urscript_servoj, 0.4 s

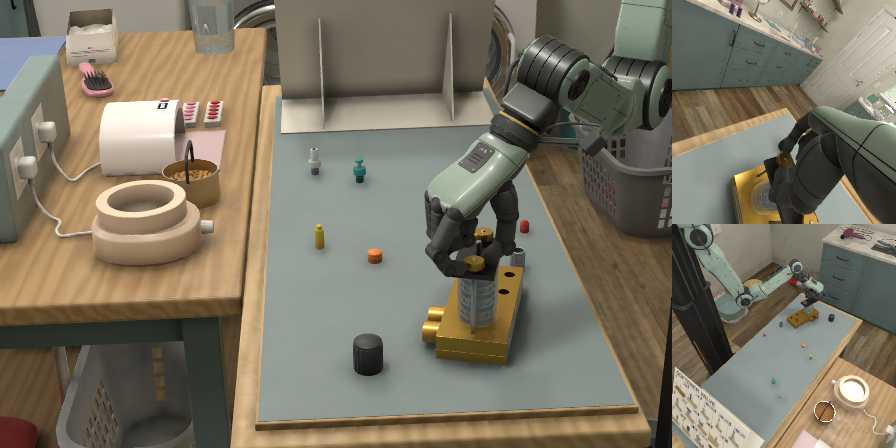R joints -40 14 105 -18 -86 25, 545 325 140, 1 -2 -100, 99 17 0, 14, tips 22 33 129, 25 78 131, 8 54 84, -14 50 75. Torso joints 793. Base. Camera 1059 1447 808, -26 -86 -44, -95 31 -3
servoj([-0.6945, 0.2372, 1.8297, -0.3206, -1.4968, 0.4440])
rq_move(224)
set_thumb([0.022, 0.033, 0.129])
set_index([0.025, 0.078, 0.131])
set_middle([0.008, 0.054, 0.084])
set_ring([-0.014, 0.050, 0.075])
set_torso([0.793])
set_base([0.000, 0.000, 0.0000])

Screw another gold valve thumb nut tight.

servoj([-0.6948, 0.2384, 1.8284, -0.3215, -1.4983, 0.4443])
rq_move(245)
set_thumb([0.009, 0.039, 0.128])
set_index([0.037, 0.070, 0.130])
